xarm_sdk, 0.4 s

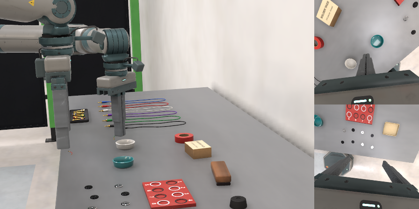R 465 -533 188, 0 0 -100, 0 -100 0, 128. L 608 -146 81, 0 0 -100, -64 -77 0, 1. Camera 508 -1601 464, 14 97 -21, 99 -15 -4
right.set_servo_cartesian([465.1, -533.3, 187.6, -179.9, 0.1, 0.0])
right.set_gripper_position(850)
left.set_servo_cartesian([608.1, -145.8, 80.5, -179.9, -0.2, -39.9])
left.set_gripper_position(9)

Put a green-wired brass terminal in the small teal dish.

right.set_servo_cartesian([465.2, -533.4, 187.5, -179.9, 0.0, 0.0])
left.set_servo_cartesian([609.9, -186.9, 86.4, -179.9, -0.2, -39.9])
left.set_gripper_position(29)
